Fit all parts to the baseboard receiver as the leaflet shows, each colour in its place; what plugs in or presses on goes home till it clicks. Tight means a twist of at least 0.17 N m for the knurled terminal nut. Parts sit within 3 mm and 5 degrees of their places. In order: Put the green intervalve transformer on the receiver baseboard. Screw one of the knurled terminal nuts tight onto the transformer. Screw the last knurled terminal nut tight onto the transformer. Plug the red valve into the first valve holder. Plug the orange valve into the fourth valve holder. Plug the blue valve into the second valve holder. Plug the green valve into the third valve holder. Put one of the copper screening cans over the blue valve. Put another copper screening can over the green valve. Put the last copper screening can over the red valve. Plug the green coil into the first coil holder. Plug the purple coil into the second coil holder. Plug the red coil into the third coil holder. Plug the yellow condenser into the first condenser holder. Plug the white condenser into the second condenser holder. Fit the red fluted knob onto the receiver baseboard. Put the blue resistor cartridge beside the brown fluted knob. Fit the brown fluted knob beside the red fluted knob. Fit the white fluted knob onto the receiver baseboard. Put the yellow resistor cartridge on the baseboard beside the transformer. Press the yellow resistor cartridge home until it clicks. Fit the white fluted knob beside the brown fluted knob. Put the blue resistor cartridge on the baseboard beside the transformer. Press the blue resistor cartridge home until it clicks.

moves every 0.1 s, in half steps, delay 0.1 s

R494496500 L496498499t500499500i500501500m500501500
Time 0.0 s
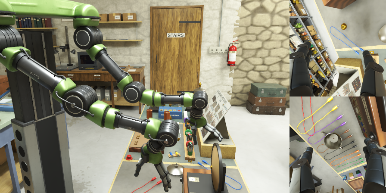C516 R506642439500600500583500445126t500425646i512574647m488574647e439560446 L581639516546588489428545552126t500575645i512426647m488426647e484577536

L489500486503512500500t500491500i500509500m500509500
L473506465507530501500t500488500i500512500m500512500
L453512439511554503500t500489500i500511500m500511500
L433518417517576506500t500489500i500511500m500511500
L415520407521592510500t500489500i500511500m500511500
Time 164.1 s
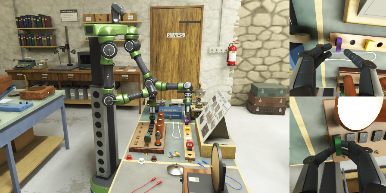C516 R513670686499600492488492401007t500489642i512513645m488513645e427625659 L587670690499600500487500401030t500524645i512477647m488477647e511613744

hold
hold
Rt500515493i500487495m500487495 L496516499500502500500
R500500497t500501500i500499500m500499500 L494534497t500496500i500504500m500504500
Rt500499500i500501500m500501500 L494544497500504500500i500505500m500505500
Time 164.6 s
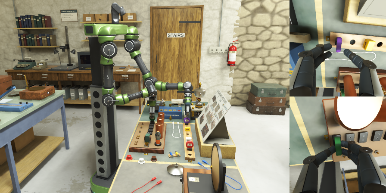C516 R513670686499600492488492401008t500489642i512513645m488513645e427624659 L587670690499600500487500401030t500524645i512477647m488477647e511613744

R500492497 L496544499t500496500i500505500m500505500
R500462497500500497500t500502499i500499499m500499499 L499530499t500496500i500505500m500505500
R503424494499498490500t500502499i500500499m500500499 L500518500t500496500i500505500m500505500
R513396473490482470500t500495500i500506500m500506500 Lt500496500i500505500m500505500
R525386446476462451500t500492502i500508501m500508501 L497502500t500496500i500505500m500505500
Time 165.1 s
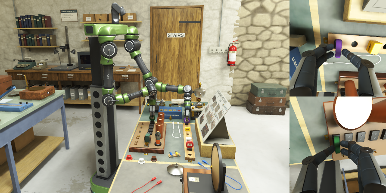C516 R513667685499600492488492401012t500485643i512514645m488514645e427624659 L586677689499600500485500401019t500519645i512482647m488483647e512612744

R543398414460440441500t500491503i500507502 Lt500496500i500505500m500505500
R559414389445426442500t500494502i500504501m500505501 Lt500501500i500505500m500506500
R570436372433418454500i500502501 Lt500494498i500505498m500505498
R577454365428412465500 Lt500480490i500514493m500515493
R581468361425410476500t500499500 L499490501t500468481i500522488m500522487
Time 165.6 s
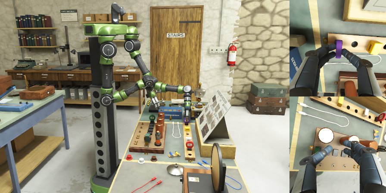C516 R524646668542587475520464409027t500477645i512522646m488522646e425624659 L586678689499600500485500401011t500517646i512488647m488489647e512612744

R581480358424408483500i500501500 L499476501t500466478i500525486m500525485
R580490357424406492500 L499458501t500468480i500526486m500526485
R580498357425404505500 L496442501t500470482m500527485
R580506357428402519500 L490412499
R581510358435404531500 L483380497501498499500
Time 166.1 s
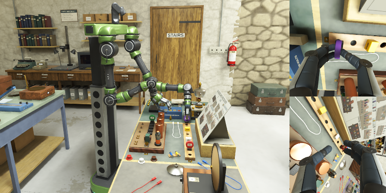C516 R540641641569567472554427459029t500477645i512523646m488522646e434625660 L586674689499600500485500401007t500512643i512488646m488488646e511613744

R580518362441404543500 L470356493
R580524365445404550500 L453346490503498500500
R576532372447402551500 L431350488504500501500
R572538377445402550500 L411360485506500500500
R567548387446402548500 L388376479
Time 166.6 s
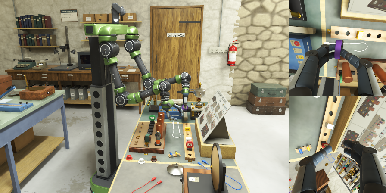C516 R558645611563577492572446543029t500476645i512523646m488522646e458621651 L580645688500600501486501401007t500513643i512488646m488489646e508614743

R563558394448402550500 L370396475504500501500
R558574408452402554500 L354422471504498501500
R551586421458406557500 L344450470504498501500
R538590445473426552500 L340482468504498501500
R525582466489450545500 L339512467504500501500
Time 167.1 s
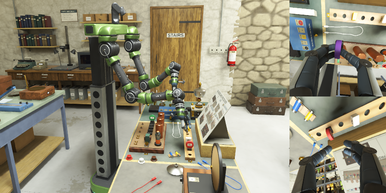C516 R570658590534594498533491594029t500476645i512523646m488522646e478611641 L554625682501600504487504401007t500512643i512488646m488489646e499617741

R514556486496474530500 L344544470504500501500
L354572474504500501500
L373600478504500501500
R499498504500500500500 L394622482504500501500
L421638486503500500500
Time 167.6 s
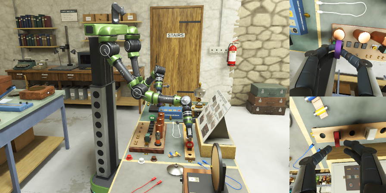C516 R573670585513599498512500599029t500476645i512523646m488522646e488603637 L526632676501600507487507401007t500512643i512488646m488489646e481623748

R499498501 L445644490
L467626496t500471483i500527485
L483600500500500500500
L490560501
hold
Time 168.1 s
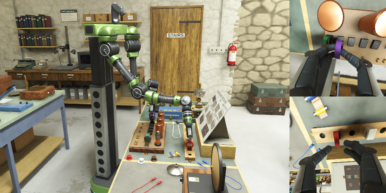C516 R573670585514599498512500599029t500476645i512523646m488522646e488603637 L512661674501600510487510401007t500513643i512488646m488489646e472624759

hold
hold
hold
hold
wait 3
L500510500t500471484m500528484
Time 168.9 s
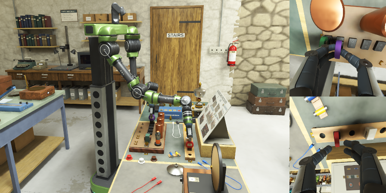C516 R573670585514599498512500599029t500476645i512523646m488522646e488603637 L511665674501600509487509401007t500513643i512488646m488489646e472624760

L500522500501500499500
L500532500
L497532500
L499522501
L499512501
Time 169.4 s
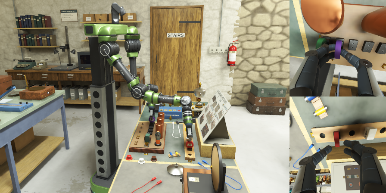C516 R573670585514599498512500599029t500476645i512523646m488522646e488603637 L512669674501599510487510401007t500513643i512488646m488489646e471625760

hold
hold
hold
L499518501
L499530501
L499532501
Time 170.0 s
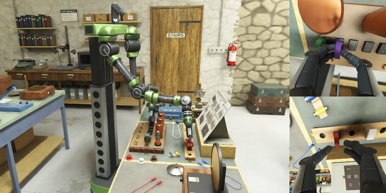C516 R573670585514599498512500599029t500476645i512523646m488522646e488603637 L512670673501600510487510401007t500513643i512488646m488489646e471624760

L499530504t500470481i500526486m500526486
hold
hold
hold
hold
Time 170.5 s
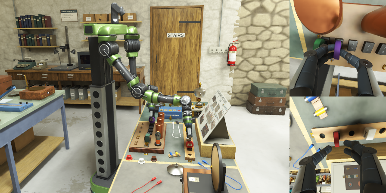C516 R573669585514599498512500599029t500476645i512523646m488522646e489603637 L511671673502600509487510401007t500511642i512487645m488487645e472624760

L500510506
L500496506
L500494506
hold
hold
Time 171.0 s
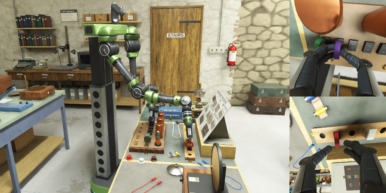C516 R573670585514599498512500599029t500476645i512523646m488522646e489603636 L511671673501599510487510401007t500511642i512487645m488487646e472625760

hold
R497514503 Lt500478488i500521491m500521491
R499530501500498500500t500503500i500496500m500497500 L500498503t500492497i500507498m500507498
R499542501t500504500m500496500 Lt500501500i500499500m500499500
R499540501i500495500 L500490503
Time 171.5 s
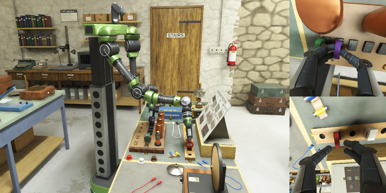C516 R573671585514599498512500599029t500476645i512523646m488522646e489603636 L511671673501599510487510401007t500512642i512487646m488487646e471625760

R499528501t500504500i500495500m500496500 L503460503
R499516501t500504500i500495500m500496500 L507426501
Ri500495500m500496500 L534402494500500497500t500503500i500494500m500494500
Rt500504500i500495500m500496500 L566398490501500496500t500513501i500487500m500487500
Rt500504500i500495500m500496500 L607412480504500493500t500514502
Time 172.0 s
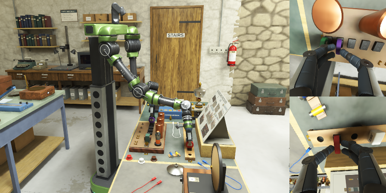C516 R573678585513599499511500599016t500483645i512515646m488516646e490602636 L513661673502599510487510401011t500514643i512485646m488485646e473624758

Ri500495500m500496500 L638434474504500490500t500511502m500491500
Rt500499500i500501500m500496500 L660462470506500489500i500496501
R499498501t500506498i500495498m500496499 L668484469504498487500t500503501
R497488503t500520491i500485493m500486494 L670508468504498487500
R497476503t500531481i500475487m500478488 L667528468504498487500
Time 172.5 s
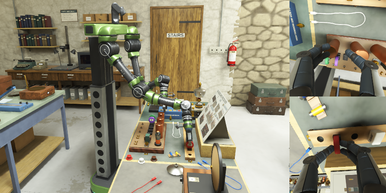C516 R573678585514599499511500599012t500484645i512513647m488513647e490602636 L541649668508599513488514402038t500528645i512473647m488473646e487620741

R497456503t500532479i500473485m500475486 L660552470504500487500
R496438504t500531480i500472485m500474486 L650574474503500486500
R490404510t500529482 L627602477503500486500
R485374518i500471485 L602620483501500487500
R472352534503500500500 L565618491
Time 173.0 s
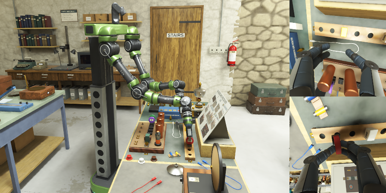C516 R573671585514599499511500599007t500489643i512512646m488513646e487604637 L571658661514598516490517402039t500529645i512472647m488473646e505611730

R458348551 L534600497500500494500
R441354571 L511564500
R428366587503500500500 L501532501
R416386602504500501500
R406404612506500500500
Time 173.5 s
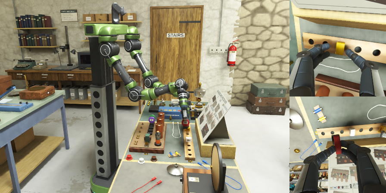C516 R565639595514599499511499599007t500488643i512512646m488513646e481610642 L583678659518597517491519402039t500529645i512472647m488473646e511606725

R399426622504498499500t500528483i500471484m500473485
R393446628501496496500
R389468632497492492500
R386488635493488487500
R386510635493488487500
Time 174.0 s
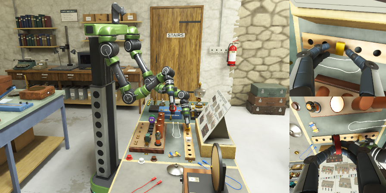C516 R545624620517598501509498600007t500488643i512512646m488513646e467618652 L583679659519597517491519402039t500529645i512472647m488473646e511606725

R386528632496490487500
R393550625501492490500
R399572616507494496500
R410596605513500501500
R421618594516504510500
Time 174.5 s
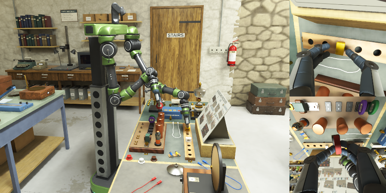C516 R523630646526597500503500600007t500488643i512512646m488513646e437625660 L582678660519597517491519402039t500529645i512472647m488473646e511606725

R438636574514510517500
R454642555513514521500
R470626536509512517500
R483600520 L499500501
R490562510
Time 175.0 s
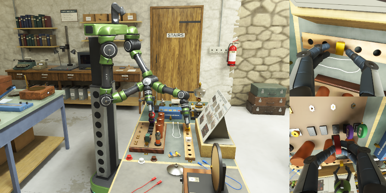C516 R511657661516598507509491599007t500488643i512512646m488513646e422624657 L582678659519597517491519402039t500529645i512472647m488473646e511605725

hold
R497510503t500528484i500470483m500472484
hold
L499498501
hold
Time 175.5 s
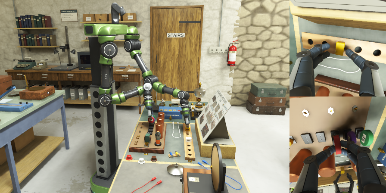C516 R510665662515599508511490599007t500488643i512512646m488512646e420624657 L582679659519597517491519402039t500529645i512472647m488473646e511606725

hold
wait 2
R499508499503504500500
R497520497503506500500
R497530497503506500500
R499532499
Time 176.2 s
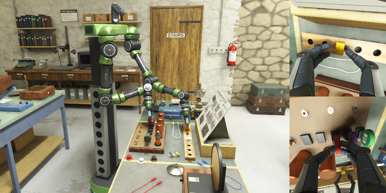C516 R510667662515598509512489599007t500488643i512512646m488512646e420624657 L582679659519597517491519402039t500529645i512472647m488473646e511606725

R499524501
R499512501
hold
hold
Rt500527485
hold
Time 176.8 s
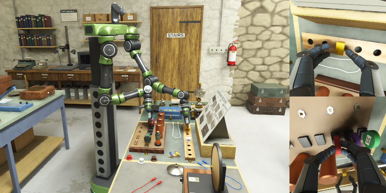C516 R510670662516598509514489598007t500488643i512512646m488512646e420624657 L582679659519597517491519402039t500529645i512472647m488473646e511605725

R497512500
R497526500
R496532501
Rt500530481i500473486m500474487
hold
R499528501
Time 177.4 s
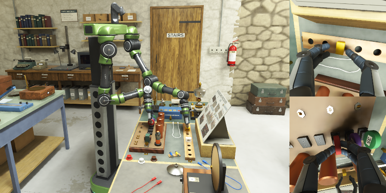C516 R510670661516598509514489598007t500488643i512512646m488512645e419623657 L582678660519597517491519402039t500529645i512472647m488473646e511605725

hold
hold
R497510503
R497494503
R497492503
hold
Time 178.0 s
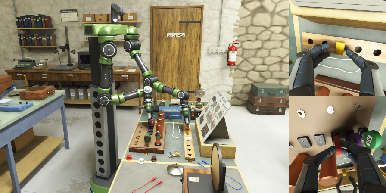C516 R510670661516598509513488598007t500489642i512513646m488513646e420624657 L582679659519597517491519402039t500529645i512472647m488473646e511605725

hold
hold
hold
hold
Rt500516492i500485494m500486494 L497514500
